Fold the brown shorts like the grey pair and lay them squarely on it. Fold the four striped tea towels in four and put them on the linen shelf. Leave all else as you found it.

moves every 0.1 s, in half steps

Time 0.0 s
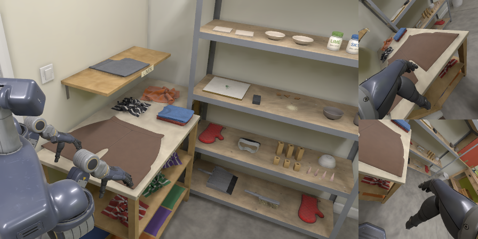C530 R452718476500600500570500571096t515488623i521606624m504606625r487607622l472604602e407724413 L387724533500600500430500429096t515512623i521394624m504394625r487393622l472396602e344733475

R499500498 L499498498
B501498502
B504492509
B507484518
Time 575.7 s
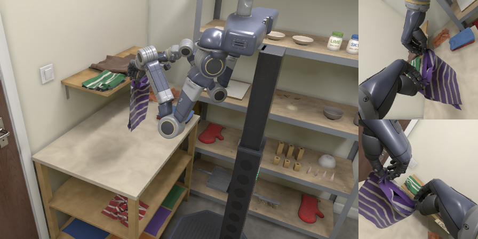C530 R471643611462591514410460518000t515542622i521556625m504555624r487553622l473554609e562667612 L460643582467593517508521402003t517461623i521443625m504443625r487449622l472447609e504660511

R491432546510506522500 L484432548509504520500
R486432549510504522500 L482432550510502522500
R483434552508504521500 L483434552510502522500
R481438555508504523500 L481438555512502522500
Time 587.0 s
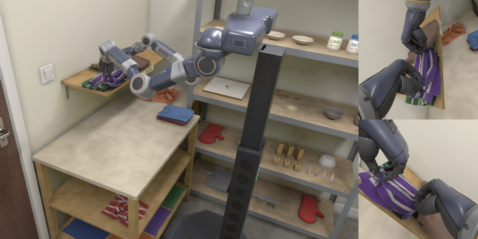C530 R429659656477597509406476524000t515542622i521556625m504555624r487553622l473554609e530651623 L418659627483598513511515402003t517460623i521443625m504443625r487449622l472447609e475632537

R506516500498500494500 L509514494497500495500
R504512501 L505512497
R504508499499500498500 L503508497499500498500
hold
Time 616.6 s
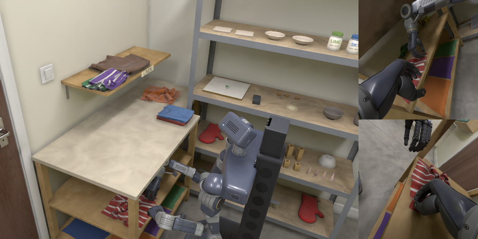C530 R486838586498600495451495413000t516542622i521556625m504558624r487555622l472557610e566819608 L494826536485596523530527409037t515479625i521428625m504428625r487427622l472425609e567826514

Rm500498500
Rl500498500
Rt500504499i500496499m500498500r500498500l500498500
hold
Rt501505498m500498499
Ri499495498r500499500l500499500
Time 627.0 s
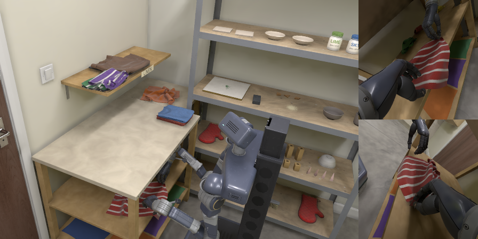C530 R498834620495600493440492421000t516540623i521554626m504554625r487548622l473550609e572821615 L486829556487597520548524415037t515479625i521428625m504428625r487427622l472425609e566826509

L491504521504472501500
L491504521504472501500
L491506519502474501500
L491518519
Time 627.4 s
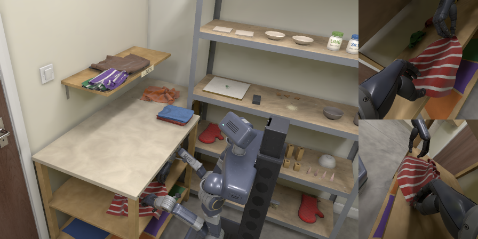C530 R498834620495600493440492421000t516540623i521554626m504554625r487548622l473550609e572821615 L484830561483597519564526428037t515479625i521428625m504428625r487427622l472425609e571826511

L490528517500496500500
L491528513
L494524510
hold
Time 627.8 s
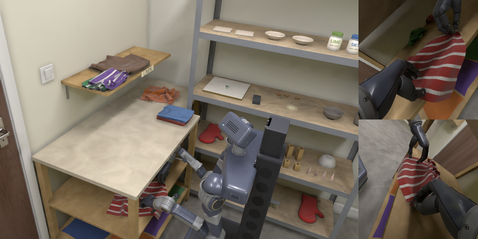C530 R498834620495600493440492421000t516540623i521554626m504554625r487548622l473550609e572821615 L481836564482597519566526429037t515479625i521428625m504428625r487427622l472425609e572826511

L500504500
hold
hold
hold
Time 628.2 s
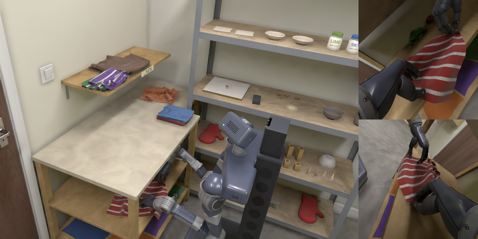C530 R498834620495600493440492421000t516540623i521554626m504554625r487548622l473550609e572821615 L481836564482597519566526429037t515479625i521428625m504428625r487427622l472425609e571826511

hold
hold
hold
hold
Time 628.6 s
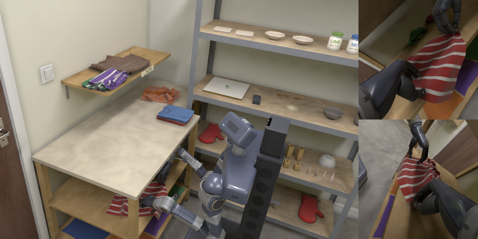C530 R498834620495600493440492421000t516540623i521554626m504554625r487548622l473550609e572821615 L481836564482597519566526429037t515479625i521428625m504428625r487427622l472425609e571826511

R500498500 L492504502
R498498501498500501500 L485504504502498499500t501500499
R496500501 L474504505502496501500
R496500501499500502500 L465504507
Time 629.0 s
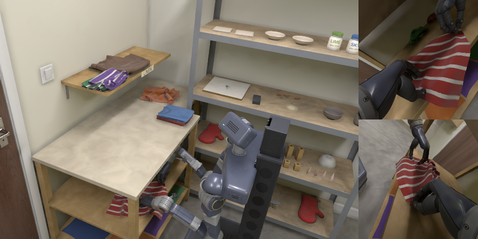C530 R497834620495600492440491421000t516540623i521554626m504554625r487548622l473550609e572821615 L478836565482597519567526430037t516480624i521428625m504428625r487427622l472425609e567826509

R496498501 L463502510501498502500
R496500501 L463500508501496502500
R494500502498500501500 L463500508502496501500t498500501
R494498502 L465500509
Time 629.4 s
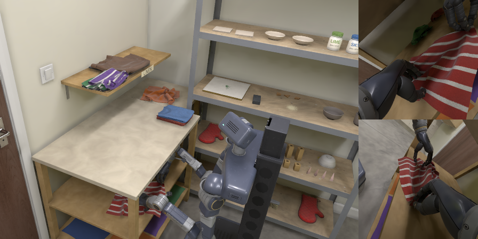C530 R496834620494599491440489421000t516540623i521554626m504554625r487548622l473550609e571821616 L470836567481596519568527432037t516480624i521428625m504428625r487427622l472425609e556827503

R497498503 L465500509501496502500e452494475
R497500503499500502500 L463502510
R494500502 L463502508502496501500t498499500
R494498502 L463502510
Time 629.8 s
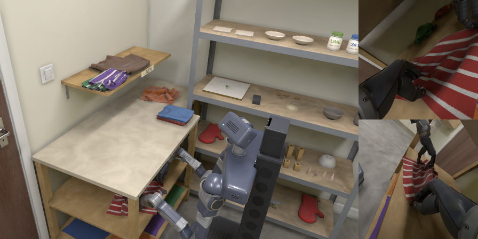C530 R495834620493599490440488421000t516540623i521554626m504554625r487548622l473550609e570820616 L462836569480596519570527434037t516480624i521428625m504428625r487427622l472425609e546825498

R494498502 L466502511501498502500t498499500
R494500502498500501500 L465502509501496504500t498499500
R494500502 L463502510
R494498502499500502500 L465502509502496501500t499499500
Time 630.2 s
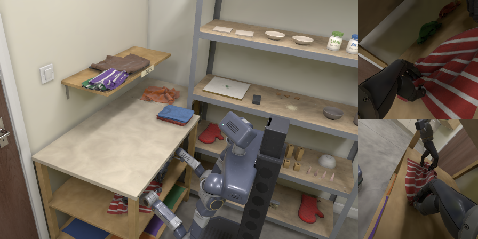C530 R493834621493599490440487421000t516540623i521554626m504554625r487548622l473550609e569820616 L454836572479596519571529436037t514479624i521428625m504428625r487427622l472425609e537823497

R496498501 L471502508
R498498501 L481502505
L490502503
R500500500
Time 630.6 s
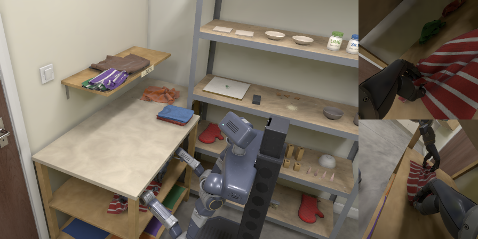C530 R492834621492599489440486421000t516540623i521554626m504554625r487548622l473550609e569819617 L450836573478596519572529437036t514479624i521428625m504428625r487427622l472425609e533822497

L499502498
hold
L500502500
R503498505 L503502505
R508498514498502501500 L507502513
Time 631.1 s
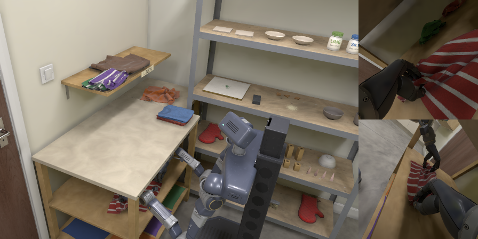C530 R492834621492599489440486421000t516540623i521554626m504554625r487548622l473550609e569819617 L450836574478596519572529437036t514479624i521428625m504428625r487427622l472425609e533821497

R512498522 L514502521t501500500
R515500527499502502500 L517502526
R516500529499504502500 L518502530t502501500
R516500529498504501500 L519502532
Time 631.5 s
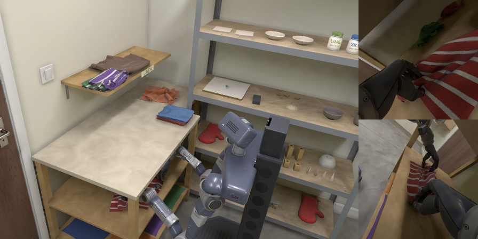C530 R495834627490599488439484423000t516540623i521554626m504554625r487548622l473550609e570820618 L453836579478596519572529437035t513478624i521428625m504428625r487427622l472425609e532822499

R516500529498504501500 L516500531t503502500
R516498529e498500501 L516500529
R514498523498502501500 L514500523t503502501
R510498514 L510500516t502502501
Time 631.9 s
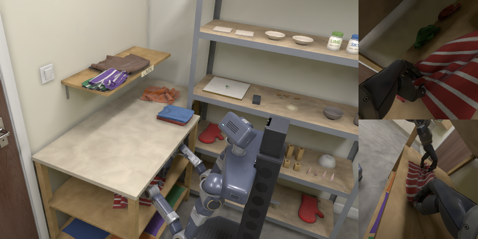C530 R498834633489599487437483424000t516540623i521554626m504554625r487548622l473550609e570820619 L456836585478596519572529437036t515478624i521428625m504428625r487427622l472425609e531821501

R506500507 L506500509
L503502503
Lt502502500
R500498500
L502500499
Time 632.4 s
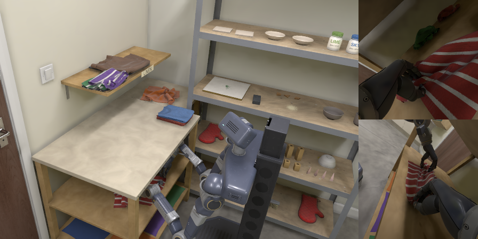C530 R499834634489599487437483424000t516540623i521554626m504554625r487548622l473550609e570820619 L456836586478596519572529437036t515479624i521428625m504428625r487427622l472425609e530821501

L502488499
R502500499501502502500 L502476499
L506476498498508499500t499500500e479490491
R501498498500502500500 L514484498495518497500t498499500
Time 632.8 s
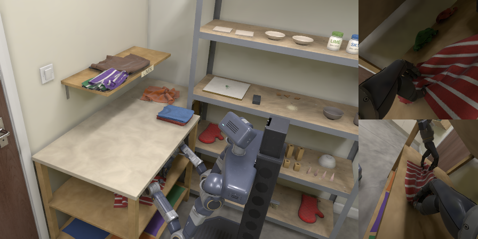C530 R499834634488598487436483425000t516540623i521554626m504554625r487548622l473550609e571820619 L458832586480596519569528433038t516480624i521428625m504428625r487427622l472425609e528820501

R501498498498504501500 L526490497495524495500
R503500495499506502500 L538494496494526493500t499499500
R503500495 L542496495492526494500
R503498495498504501500 L542498493493526496500
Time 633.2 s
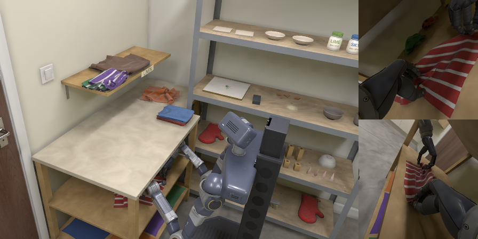C530 R499834633487598486434481427000t516540623i521554626m504554625r487548622l473550609e572821617 L466831586487598517556521420037t515479624i521428625m504428625r487427622l472425609e527819498

R503498495498504501500 L537498492493526496500
R503500495500504500500 L534498495492526494500
R503500497500504500500 L528500497490526494500
R503498497 L526504495491526496500
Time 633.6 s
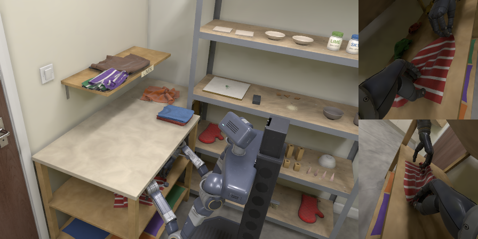C530 R500834632487598486432481430000t516540623i521554626m504554625r487548622l473550609e573821616 L473832584494599512539514409037t515479624i521428625m504428625r487427622l472425609e525818496

R501498496499502502500 L525504493491526496500
R501500496499504502500 L525504493489524497500
R503500497 L526506495489524497500
R503500497500502500500 L524506496491524496500
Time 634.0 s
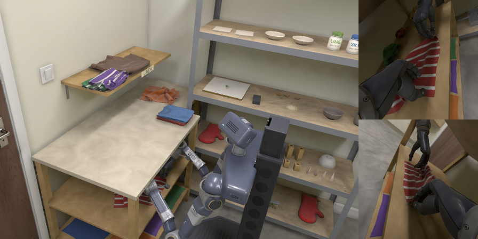C530 R500834632485598486431480431000t516540623i521554626m504554625r487548622l473550609e575822616 L479833583498600505521506402037t515479624i521428625m504428625r487427622l472425609e521816496

R501498498500502500500 L517506495493520496500e480486495
R502498499500502500500 L512504497495514497500
L505502497498508499500
hold
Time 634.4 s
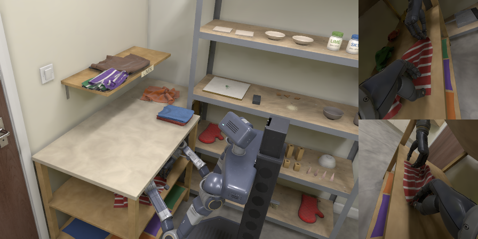C530 R500834631485598486430480432000t516540623i521554626m504554625r487548622l473550609e575822615 L481834582500600502512502401037t515479624i521428625m504428625r487427622l472425609e518814495

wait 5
L500498500
hold
hold
hold
L503504497500504500500
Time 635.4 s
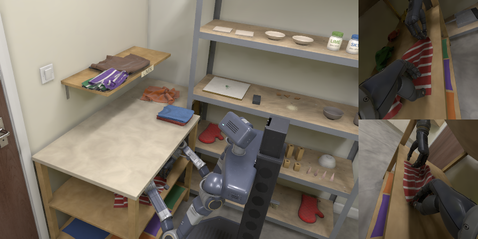C530 R500834631485598486430480432000t516540623i521554626m504554625r487548622l473550609e575822615 L480834582500600502511502401037t515479624i521428625m504428625r487427622l472425609e518814495

L507510496500508500500
L507512496500510500500
L503512497501508502500
L502514499
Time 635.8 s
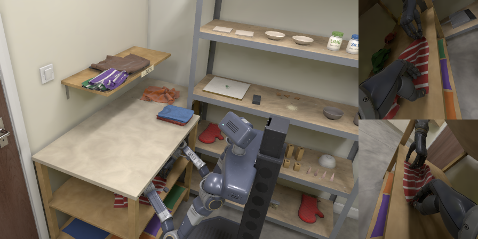C530 R500834631485598486430480432000t516540623i521554626m504554625r487548622l473550609e575822615 L481837581500600502505502400037t515479624i521428625m504428625r487427622l472425609e519814494

L502514499
hold
hold
hold
Lt500495500i500505500m500505500r500505500l500505500
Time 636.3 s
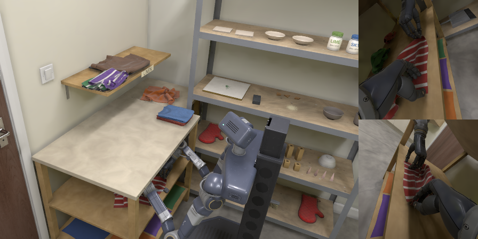C530 R500834631485598486430480432000t516540623i521554626m504554625r487548622l473550609e575822615 L481838581499600502505502400036t515479624i521428625m504428625r487427622l472425609e520815494

hold
L501504502i500505500m500505500r500505500l500505500
L501504504t500495500i500505500m500505500r500505500l500505500
L501506504t500496499i500501500m500501500r500506500l500506500
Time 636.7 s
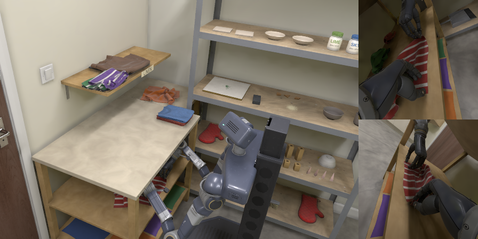C530 R500834631485598486430480432000t516540623i521554626m504554625r487548622l473550609e575822615 L481838582499600502505502400029t515479625i521434625m504434625r487434622l472432609e519815495

L501506504502500499500t501489498i500504499m500502499l500506500
L501506504t501482496i499506498m500503499r500504500
Lt502482496i499507498
Ll500501500
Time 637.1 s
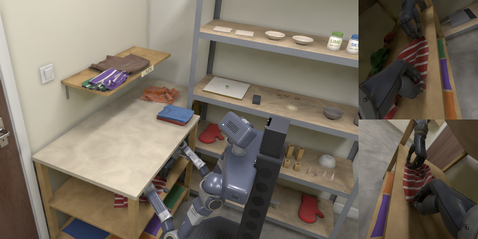C530 R500834631485598486430480432000t516540623i521554626m504554625r487548622l473550609e575822615 L481838582500600502505502400010t516463622i520440624m504437624r487439622l472437609e519815495

Lt501494499i500504500m500502500r500502500l500502500
Lt500497500i500503500m500502500r500502500
Lt500498500i500503500m500503500r500503500l500503500
Li500503499r500503500l500503500
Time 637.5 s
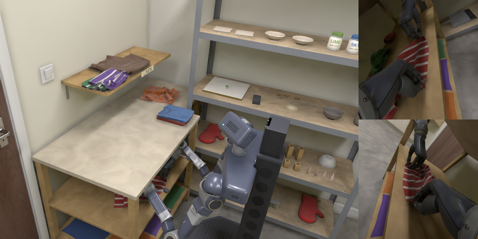C530 R500834631485598486430480432000t516540623i521554626m504554625r487548622l473550609e575822615 L481838582500600503505503400004t516459621i520442624m504440624r487441622l472439609e520815495

Li500503500m500502500r500503500l500503500
Lt499503501i500501500
Lt499504502r500502500l500502500
L502502499500500500500t499501501i500502500m500501500
L502502499502500499500t500497499i500503499
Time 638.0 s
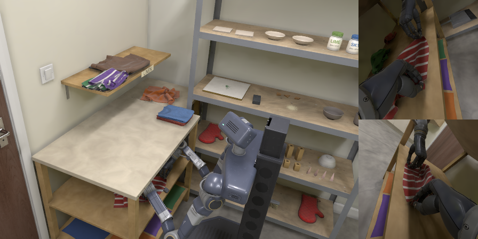C530 R500834631485598486430480432000t516540623i521554626m504554625r487548622l473550609e575822615 L481838582500600503505503400005t516462622i520442624m504441624r487444622l472442609e520815495

Lt500495499i500504499m500502500r500501500l501501500
L501502498502500501500r500501500
L501502498502500501500
Lt500497499i500504499m500502500r500502500l500501500
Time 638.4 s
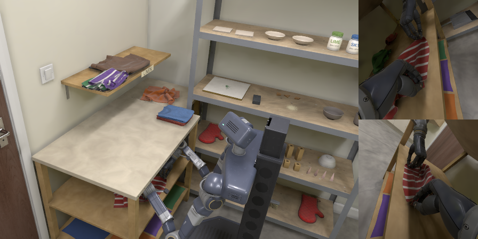C530 R500834631485598486430480432000t516540623i521554626m504554625r487548622l473550609e575822615 L482838582499600505505505400001t516459622i520443624m504443624r487445622l473443609e521816494

Ll500502500
Lt501497499
Lt501496499i500504499
hold
Lr500501500
Li500505499m500501500l500501500
hold
Lr500501500
Lt501495499i500505499m500501500
hold
